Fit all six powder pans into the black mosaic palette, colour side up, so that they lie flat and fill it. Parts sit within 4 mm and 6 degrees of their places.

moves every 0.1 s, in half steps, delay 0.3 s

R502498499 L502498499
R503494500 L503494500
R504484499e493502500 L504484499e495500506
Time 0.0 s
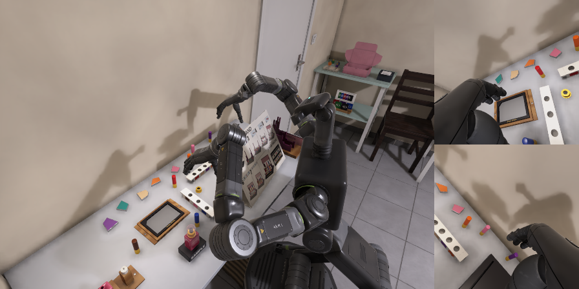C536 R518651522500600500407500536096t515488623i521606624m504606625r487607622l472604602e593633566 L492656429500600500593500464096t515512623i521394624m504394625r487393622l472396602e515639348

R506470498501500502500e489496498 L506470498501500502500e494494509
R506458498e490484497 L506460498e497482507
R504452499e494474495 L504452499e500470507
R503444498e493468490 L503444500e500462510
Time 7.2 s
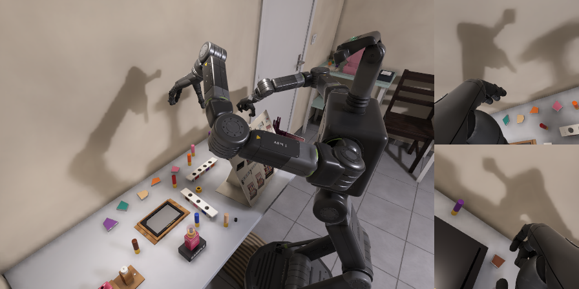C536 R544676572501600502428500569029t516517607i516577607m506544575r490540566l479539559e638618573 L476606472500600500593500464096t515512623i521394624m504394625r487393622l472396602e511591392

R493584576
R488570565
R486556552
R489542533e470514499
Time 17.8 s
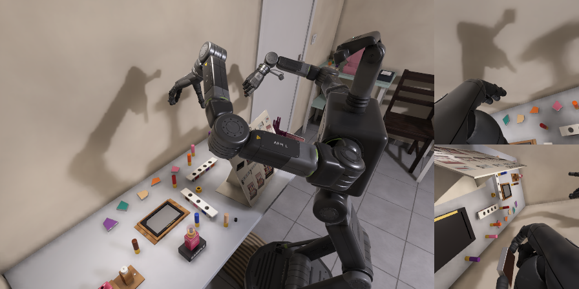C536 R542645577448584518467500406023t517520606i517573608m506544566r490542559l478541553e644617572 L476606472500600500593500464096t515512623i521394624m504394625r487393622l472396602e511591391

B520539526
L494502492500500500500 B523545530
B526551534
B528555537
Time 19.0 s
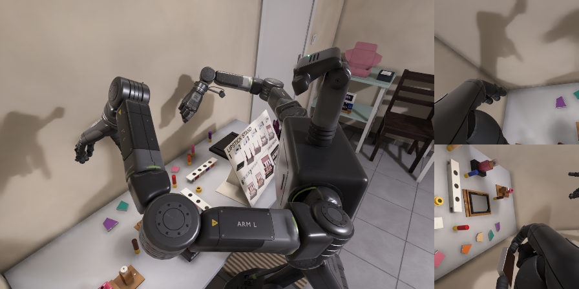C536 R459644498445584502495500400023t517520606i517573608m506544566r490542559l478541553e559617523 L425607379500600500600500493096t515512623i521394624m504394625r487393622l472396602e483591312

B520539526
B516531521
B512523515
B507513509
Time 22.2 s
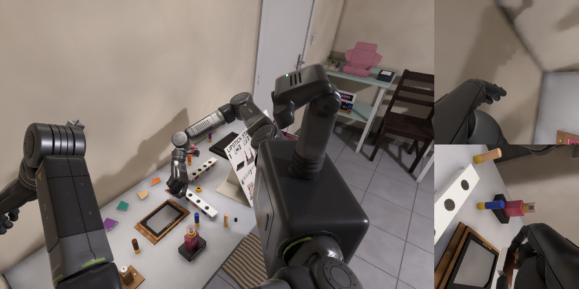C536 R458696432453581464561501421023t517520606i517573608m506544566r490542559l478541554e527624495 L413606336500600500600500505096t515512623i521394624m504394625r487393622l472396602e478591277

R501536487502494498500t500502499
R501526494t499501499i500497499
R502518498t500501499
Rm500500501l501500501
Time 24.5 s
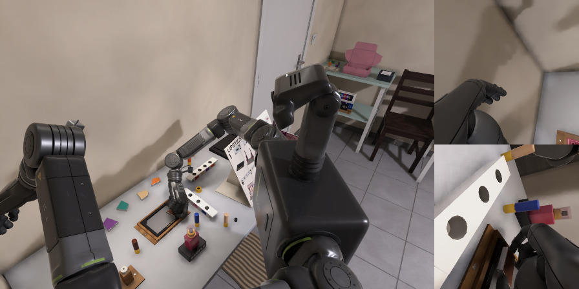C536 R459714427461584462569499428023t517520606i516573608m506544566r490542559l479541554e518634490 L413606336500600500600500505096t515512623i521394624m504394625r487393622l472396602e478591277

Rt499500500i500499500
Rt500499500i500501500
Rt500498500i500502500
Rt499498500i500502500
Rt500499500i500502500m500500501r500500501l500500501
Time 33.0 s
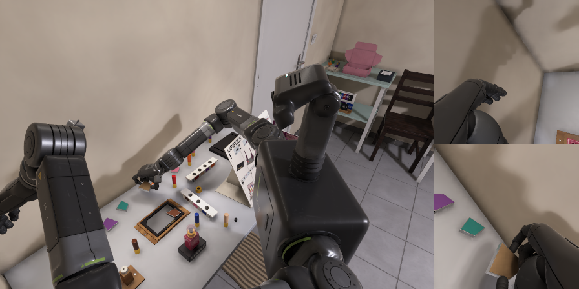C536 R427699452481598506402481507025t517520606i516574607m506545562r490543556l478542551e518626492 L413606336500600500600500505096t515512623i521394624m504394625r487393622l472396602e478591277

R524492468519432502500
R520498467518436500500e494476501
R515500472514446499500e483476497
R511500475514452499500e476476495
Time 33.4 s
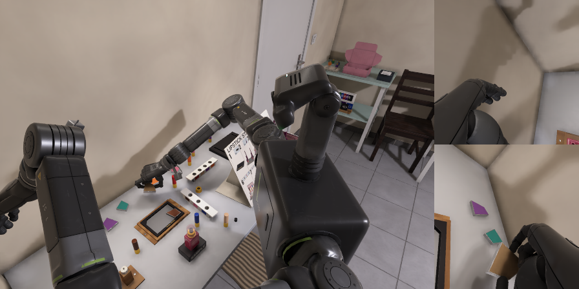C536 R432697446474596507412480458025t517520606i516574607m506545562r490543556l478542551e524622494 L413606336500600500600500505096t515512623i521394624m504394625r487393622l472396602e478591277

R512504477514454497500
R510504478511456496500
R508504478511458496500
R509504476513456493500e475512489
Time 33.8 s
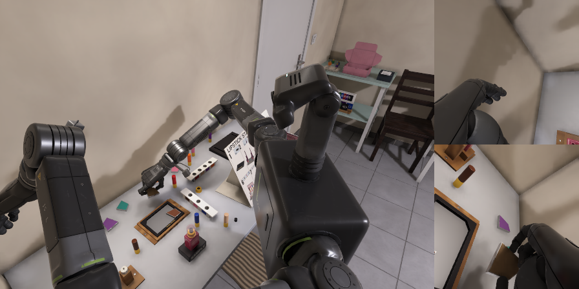C536 R434697441473596507433487427025t517520606i516574607m506545562r490543556l478542551e520617493 L413606336500600500600500505096t515512623i521394624m504394625r487393622l472396602e478591277

R510506467514444491500e473524487
R511508463514436487500e455522479
R508506460511432485500e443514471
R506506460511430485500e431514461
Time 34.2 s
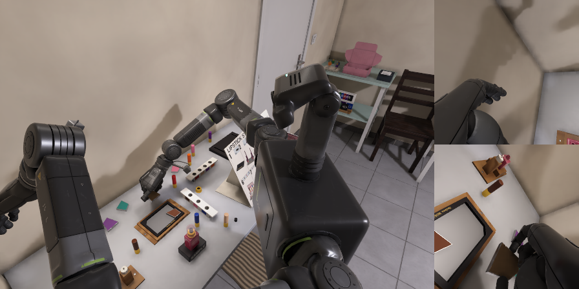C536 R436699436475597508461497408025t517520606i516574607m506545562r490543556l478542551e514618491 L413606336500600500600500505096t515512623i521394624m504394625r487393622l472396602e478591277

R506506458509430484500e429514455
R506506458507432482500e424512446
R505506456504432481500e421516437
R503508456502436481500
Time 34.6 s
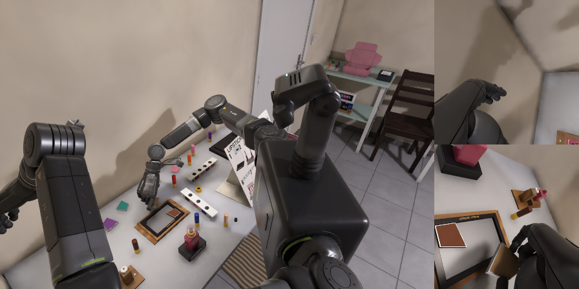C536 R437701428483598504510506401025t517520606i516574607m506545562r490543556l478542551e501621484 L413606336500600500600500505096t515512623i521394624m504394625r487393622l472396602e478591277

R502518463501444484500
R502526471501454485500
R503526483500466492500
R504524491499478496500
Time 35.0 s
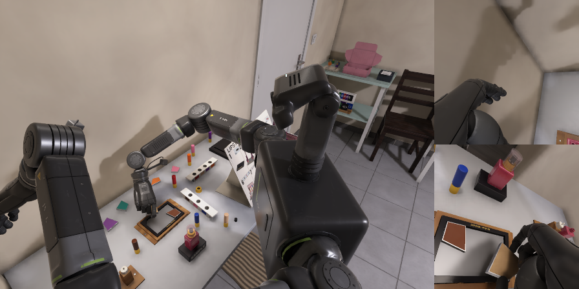C536 R438704420495600500553503416025t517520606i516574607m506545562r490543556l478542551e486625470 L413606336500600500600500505096t515512623i521394624m504394625r487393622l472396602e478591277

R504520497500488498500
R502516498
R502506498
hold
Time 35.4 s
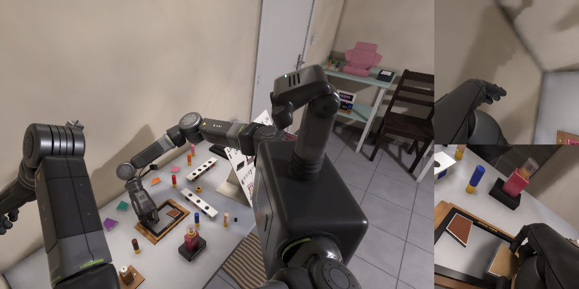C536 R438710417500600499568500427025t517520606i516574607m506545562r490543556l478542551e481629463 L413606336500600500600500505096t515512623i521394624m504394625r487393622l472396602e478591277

hold
hold
R502504500
R500510500502498502500
R500510500
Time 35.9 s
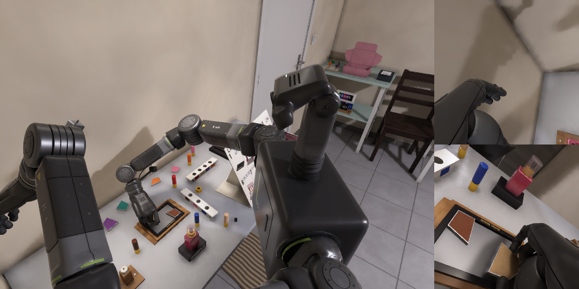C536 R438711417500600500568500427025t517520606i516574607m506545562r490543556l478542551e481630462 L413606336500600500600500505096t515512623i521394624m504394625r487393622l472396602e478591277

R502508500
R502506498
R502506498
hold
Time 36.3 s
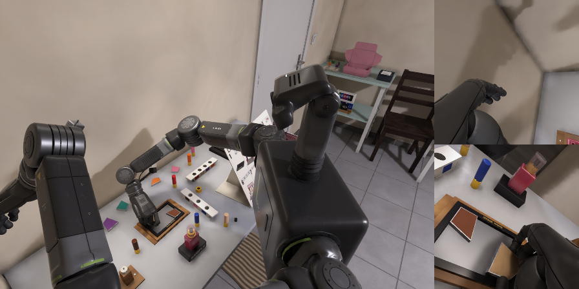C536 R438713418499600501569501428025t517520606i516574607m506545562r490543556l478542551e480631461 L413606336500600500600500505096t515512623i521394624m504394625r487393622l472396602e478591277

R500500498
Re494496493
hold
hold
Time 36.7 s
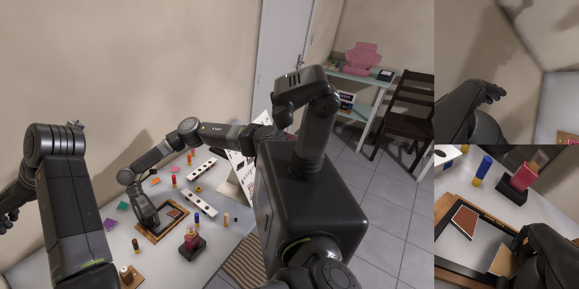C536 R437715417499600501569501428025t517520606i516574607m506545562r490543556l478542551e480632460 L413606336500600500600500505096t515512623i521394624m504394625r487393622l472396602e478591277

R502498500
hold
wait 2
Rt500505499i501496500
Rt500502500i500498500
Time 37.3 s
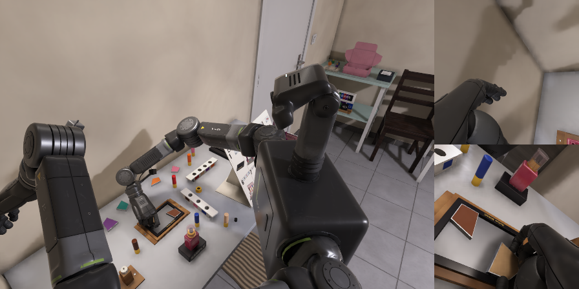C536 R437715417499600501569501428025t517520606i516574607m506545562r490543556l478542551e480632460 L413606336500600500600500505096t515512623i521394624m504394625r487393622l472396602e478591277

Rt500499500i500501500
Rt499498500
Ri500501499
Rt500499500m500500501r500499501l500500501
Rm500499505r500498504l500498504
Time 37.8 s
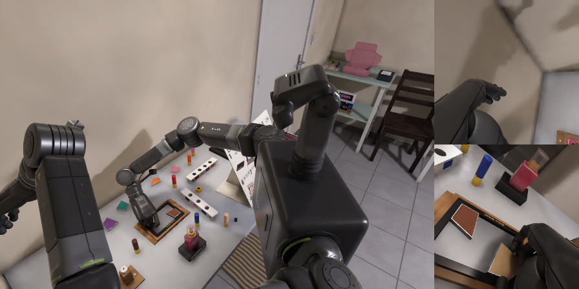C536 R437715417499600501569501428026t517519607i516575608m506545562r490543556l478542551e480632460 L413606336500600500600500505096t515512623i521394624m504394625r487393622l472396602e478591277

Ri500501500m500499506r500499503l501497504
Rm500500506r500499506l500499504
Rm500500506l501500502
Rm500500505r500500502l501500502
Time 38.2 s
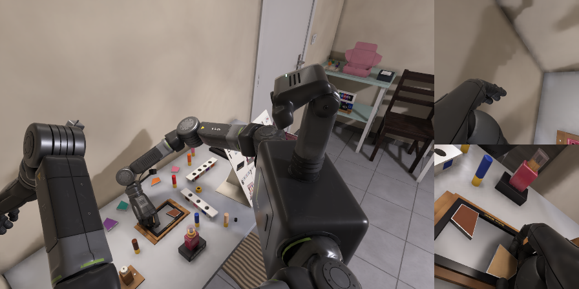C536 R437715417499600501569501428027t516518607i516576607m506544565r490541558l478541553e480631460 L413606336500600500600500505096t515512623i521394624m504394625r487393622l472396602e478591277

Rm500499504r500500502l501500502
Rr500500502
R502496498m500500501l500500502
R502482500r500500502l500500502
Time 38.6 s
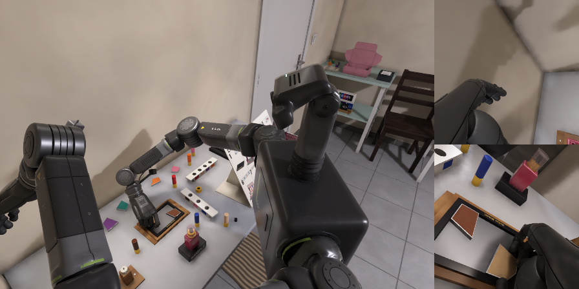C536 R437715417499600501569501428028t517518607i516576607m506544573r490541562l479540556e480631460 L413606336500600500600500505096t515512623i521394624m504394625r487393622l472396602e478591277

R501466504
R499450516498510502500r500499501
R500446531496524503500
R499454553495542505500e548472564
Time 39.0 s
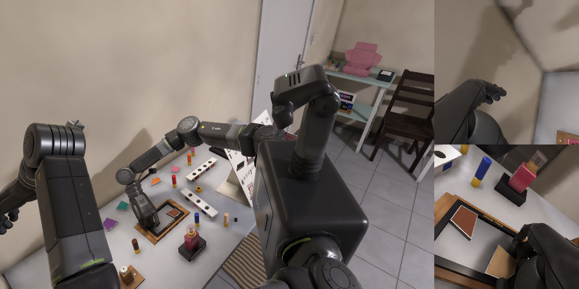C536 R437711418499600501569501428027t517518607i516576607m506544574r490541565l478540559e480630461 L413606336500600500600500505096t515512623i521394624m504394625r487393622l472396602e478591277

R498472570495556507500e559478569
R498484578494566509500l501499501e572484573
R497494574496568511500e577490566
R498498568497568513500e573492556
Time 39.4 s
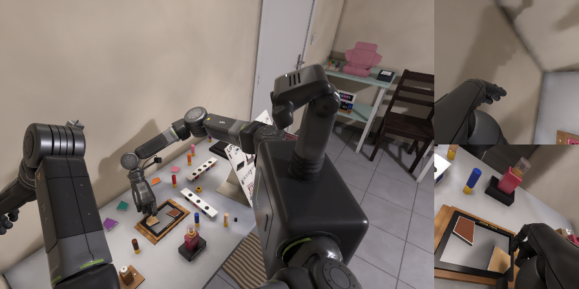C536 R436703428495600499547501412027t517518607i516576607m506544574r490540566l478540559e489624474 L413606336500600500600500505096t515512623i521394624m504394625r487393622l472396602e478591276

R497498562499568513500e573492548
R498500562500570512500e568488541
R498498560502568512500
R498498560504568511500
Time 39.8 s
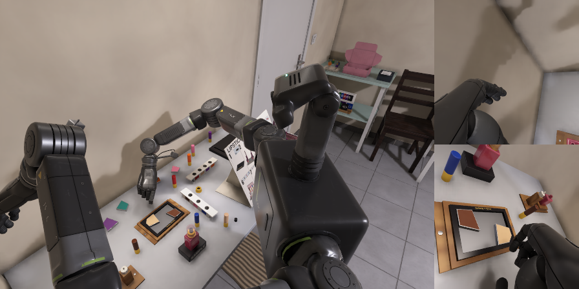C536 R435703443487599501498500400027t517518607i516576607m506544574r490540566l479539560e505622486 L413606336500600500600500505096t515512623i521394624m504394625r487393622l472396602e478591276

R496498558504568511500
R495498554506562511500
R496498550506556509500
R498498547506552507500
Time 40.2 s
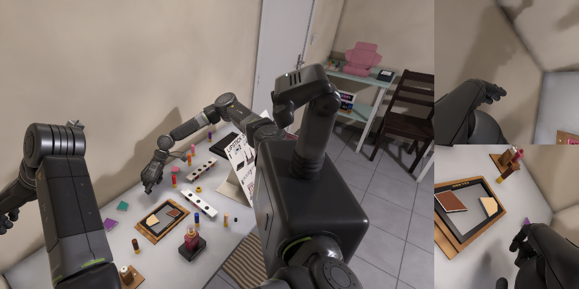C536 R434703457482598511450501413027t517518607i516576607m506544574r490540566l479539560e518619492 L413606336500600500600500505096t515512623i521394624m504394625r487393622l472396602e478591276

R496500550506550507500
R494500552507550507500
R495504554507548505500e513514501
R495510556507544505500
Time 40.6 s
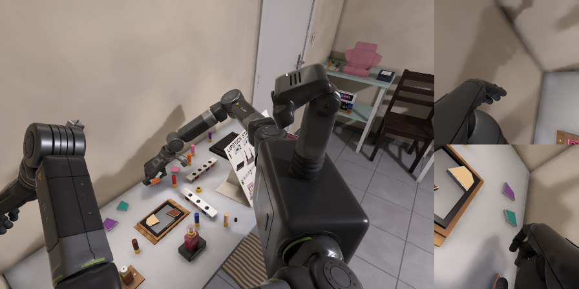C536 R433703468483596522421500438027t517518607i516576607m506544574r490540566l479539560e523617494 L413606336500600500600500505096t515512623i521394624m504394625r487393622l472396602e478591276

R496520550507534503500
R497524533505522503500
R497524517502510502500
R501520506
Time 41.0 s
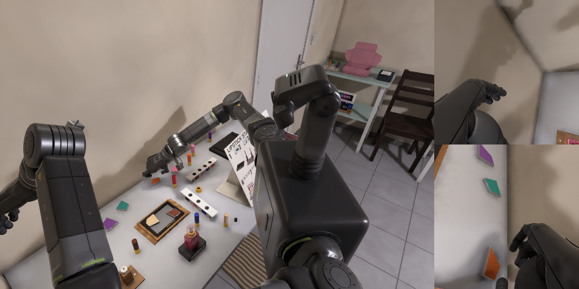C536 R432706480488594531406500465027t517518607i516576607m506544574r490540566l479539560e523620494 L413606336500600500600500505096t515512623i521394624m504394625r487393622l472396602e478591277

R502510500
hold
hold
R502498498
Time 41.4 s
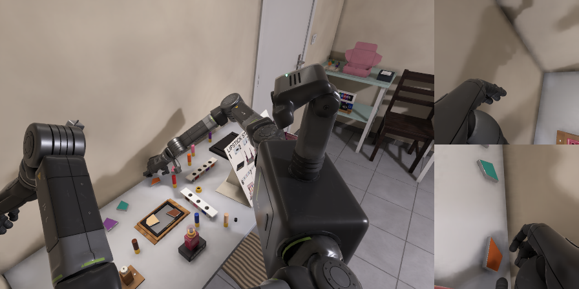C536 R431711482489594532405500469027t517518607i516576607m506544574r490540566l479539560e522622494 L413606336500600500600500505096t515512623i521394624m504394625r487393622l472396602e478591276

R495502497
R491508496500502500500
R491518494
R495524495
R497522496
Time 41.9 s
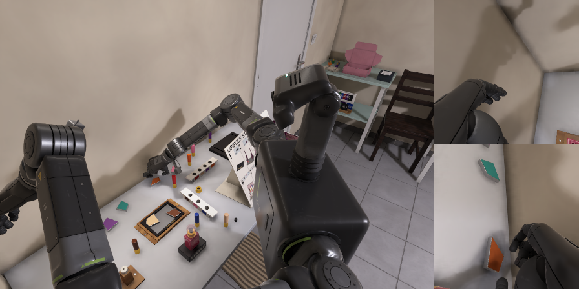C536 R430711482489594532405500469027t517518607i516576607m506544574r490540566l479539560e520622493 L413606336500600500600500505096t515512623i521394624m504394625r487393622l472396602e478591276

R502518500
R502512500
R502508498
R502504498
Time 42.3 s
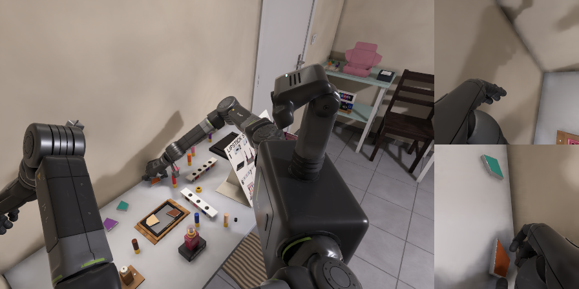C536 R429716481490594532405500470027t517518607i516576607m506544574r490540566l479539560e518625492 L413606336500600500600500505096t515512623i521394624m504394625r487393622l472396602e478591276

R502500498
hold
hold
Rt500503500i500498501
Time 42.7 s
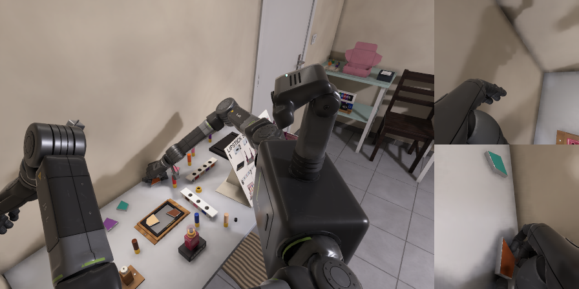C536 R429719482490594532405500470027t517518607i516576607m506544574r490540566l479539560e517626491 L413606336500600500600500505096t515512623i521394624m504394625r487393622l472396602e478591276

Rt500505500i500495501
Rt500505500
Ri501495500
Rt499499499i500499499
Rt500501499i501497498m500500498r500500499l500501498
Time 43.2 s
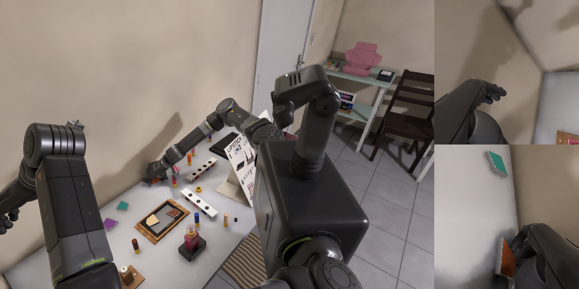C536 R429718481490594532405500470022t517521607i516573608m506544574r490540566l479539560e517626491 L413606336500600500600500505096t515512623i521394624m504394625r487393622l472396602e478591276

Rt501504499i501495498m500500497r500500497l501500497
Rt501505499m500500497l501500497
Rt501507499i501494499m500500497r500500497l501500497
Rm500500497r500500497
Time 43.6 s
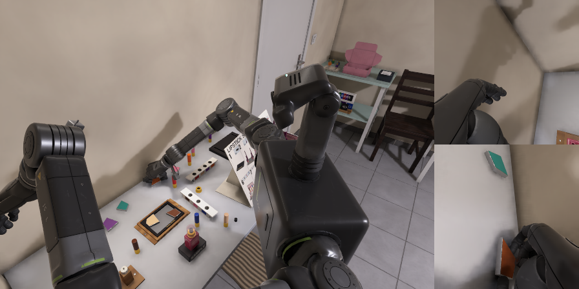C536 R429719481490594532405500470022t516521606i517572607m506544572r490540565l479539558e517626491 L413606336500600500600500505096t515512623i521394624m504394625r487393622l472396602e478591276

Ri500494499m500500497l500500498
Rm500500497r500500497l500500498
Ri501493498m500500497l500500498
R502494498
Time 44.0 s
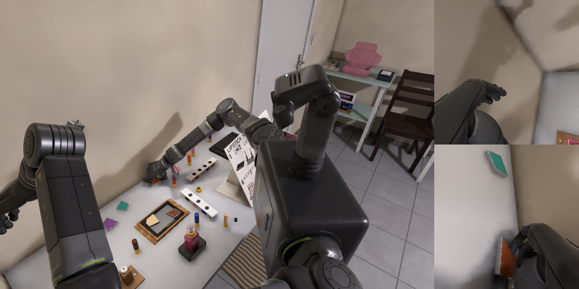C536 R429719481490594532405500470021t517522607i517571608m506544569r490540561l479539555e517626491 L413606336500600500600500505096t515512623i521394624m504394625r487393622l472396602e478591276

R504482497t500506498m500500497r500501498l500501498
R505468497500498500500
R508452490500488500500
R512440481502474500500m500501498r500501499l500501499
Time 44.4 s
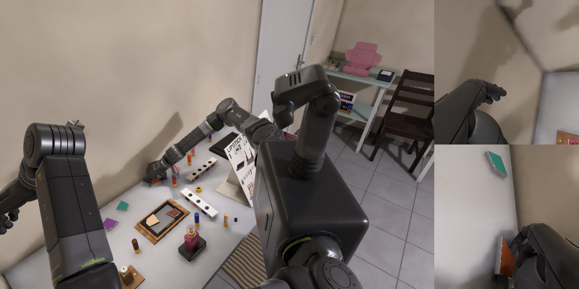C536 R429717481490594532405500469021t517522607i517571608m506544565r490540559l479540553e517625492 L413606336500600500600500505096t515512623i521394624m504394625r487393622l472396602e478591276

R518438470502460500500
R524446460500452500500e527466513
R527456452500448500500r500501499l500501499
R524466448502446498500
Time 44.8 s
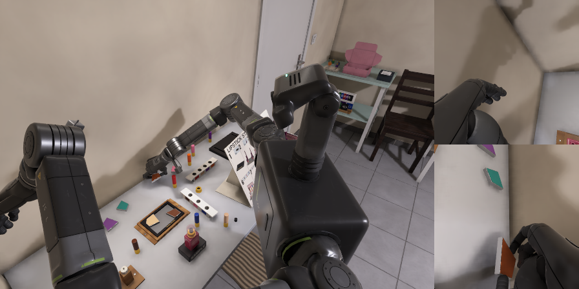C536 R431707478485594531411501454021t517522606i517571608m506545563r490541557l478541552e523620494 L413606336500600500600500505096t515512623i521394624m504394625r487393622l472396602e478591276

R523478442502442498500
R520484439500438498500r499501499
R519488433500434498500
R514492432500432500500
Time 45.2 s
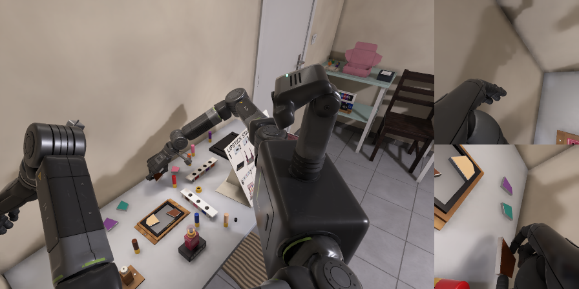C536 R435700468475594524435502424021t517522606i517571608m506545562r490542556l478542551e526616495 L413606336500600500600500505096t515512623i521394624m504394625r487393622l472396602e478591277

R511496432500432500500
R509498433498432498500
R508500431498432498500
R510504431498432500500e444510477
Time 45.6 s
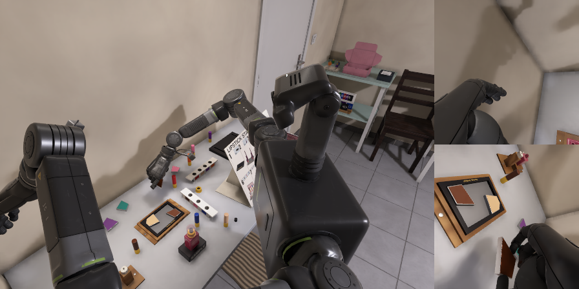C536 R438699454467594509477502403021t517522606i517571608m506545562r490542556l478542551e522618494 L413606336500600500600500505096t515512623i521394624m504394625r487393622l472396602e478591277

R512506430500434500500e439508472
R516510427500436500500e438510468
R518516431498442500500
R517528443498452500500
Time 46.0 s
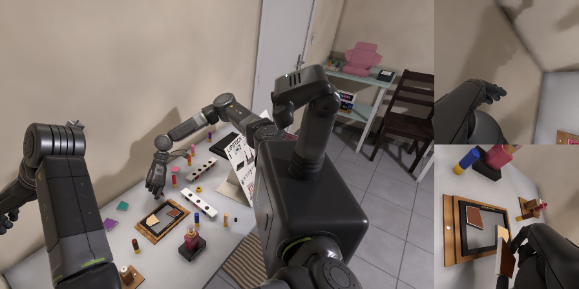C536 R439700439468594492526501403021t517522606i517571608m506545562r490542556l478542551e510620489 L413606336500600500600500505096t515512623i521394624m504394625r487393622l472396602e478591277

R512534461500464500500
R509536476500476500500
R507532486500488500500
R505522495500496502500
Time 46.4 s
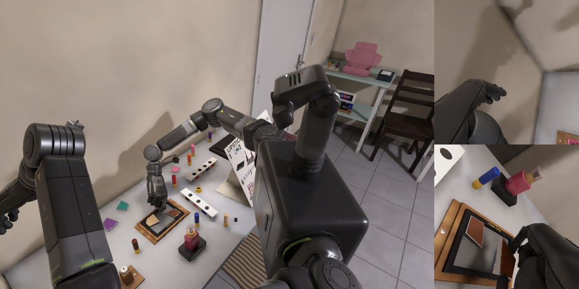C536 R442705426472594480558500419021t517522606i517571608m506545562r490542556l478542551e500624483 L413606336500600500600500505096t515512623i521394624m504394625r487393622l472396602e478591277

R504514497
hold
R502500498500500500500
hold
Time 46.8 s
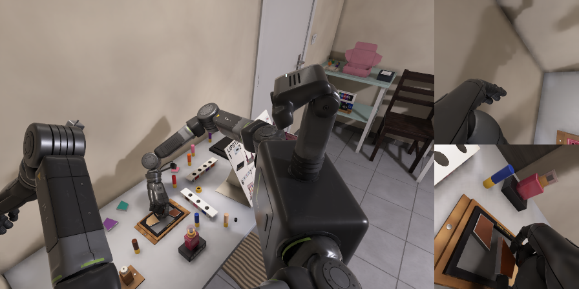C536 R443711425473594478563500422021t517522606i517571608m506545562r490542556l478542551e498627481 L413606336500600500600500505096t515512623i521394624m504394625r487393622l472396602e478591277

hold
R502502500502500498500
R502508500
R502510498
R502508498
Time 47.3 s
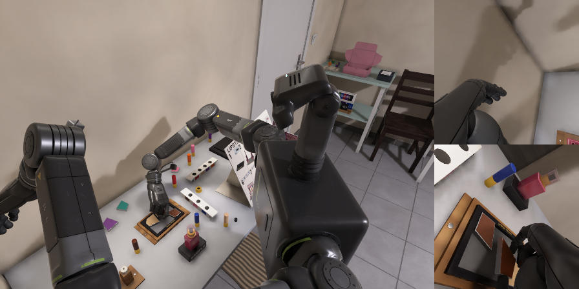C536 R443711425473594478563500422021t517522606i517571608m506545562r490542556l478542551e498628480 L413606336500600500600500505096t515512623i521394624m504394625r487393622l472396602e478591277

R500504498
R500500500
R500498500
R500496502
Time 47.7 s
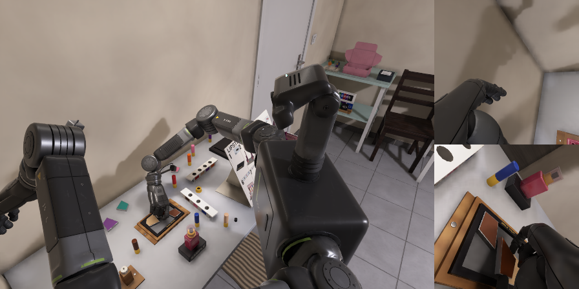C536 R443714425474594479563500423021t517522606i517571608m506545562r490542556l478542551e497629479 L413606336500600500600500505096t515512623i521394624m504394625r487393622l472396602e478591277

R500496500
hold
R500498498
R502500500
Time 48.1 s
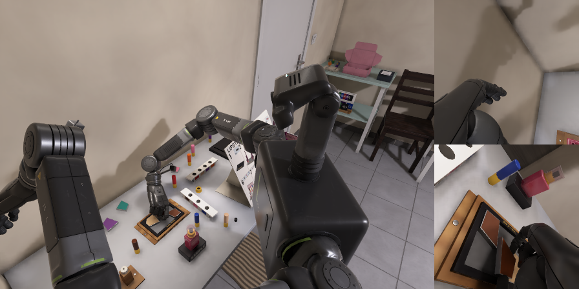C536 R443714425474594479563500422021t517522606i517571608m506545562r490542556l478542551e497629479 L413606336500600500600500505096t515512623i521394624m504394625r487393622l472396602e478591277

R502500500
hold
hold
hold
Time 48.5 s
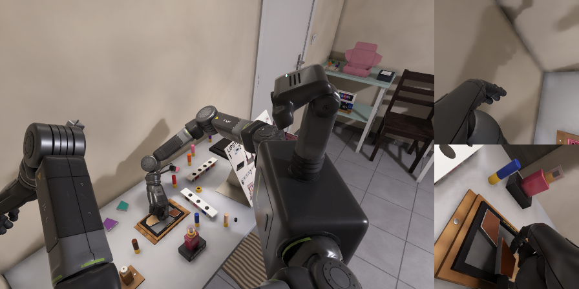C536 R442714425474594479563500422021t517522606i517571608m506545562r490542556l478542551e497629479 L413606336500600500600500505096t515512623i521394624m504394625r487393622l472396602e478591277

Rt500503499i500497499
Rt499500500i500499500
Rt500499500i500501500
Rt500498500i500501500
Rt500498500i500501500
hold
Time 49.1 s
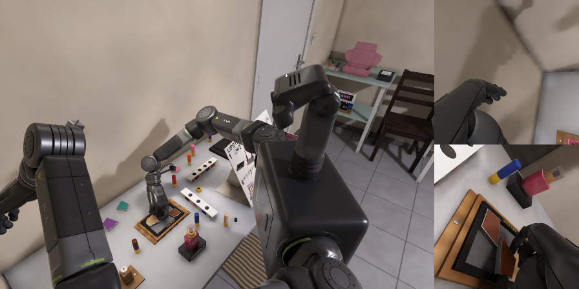C536 R442714425474594479563500422022t517521607i517572608m506545562r490542556l478542551e497629479 L413606336500600500600500505096t515512623i521394624m504394625r487393622l472396602e478591277

Ri500501500m500500501r500500501l500500501
Rm500499505r500500503l501498504
Rt500501500m500499506r500499504l500499503
Rm500500506r500498507l500499504
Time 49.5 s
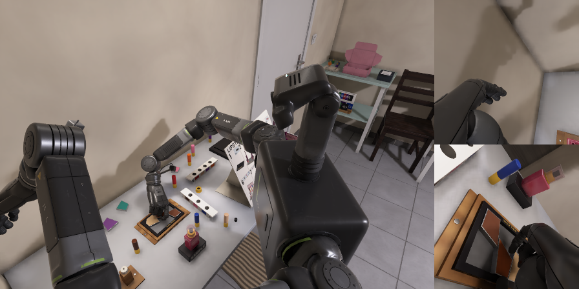C536 R442714425474594479563500422025t517519607i517573608m506545563r490542556l478542551e497629479 L413606336500600500600500505096t515512623i521394624m504394625r487393622l472396602e478591277

Rm500500506r500500504
Rm500500505r500501504l501498504
Rm500500504r500500502
R502488498t499498500i499502500m500500502r500500502l501499503
